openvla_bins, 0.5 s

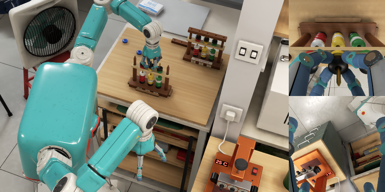R -11 194 1351, -2 65 76, 6 -76 65, 126, tips 0 -73 123, 72 0 123, 0 72 123, -72 0 123. L 31 -145 2008, -3 65 76, 91 -30 28, 22, tips 0 18 122, 16 0 123, 0 -17 123, -19 0 122. Base. Camera 2349, 3 -65 -76

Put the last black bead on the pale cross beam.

128 128 128 128 128 128 255 128 128 128 128 128 128 128 128 128 128 128 128 128 128 128 128 128 128 61 128 135 130 138 126 131 129 119 130 118 126 131 128 128 128
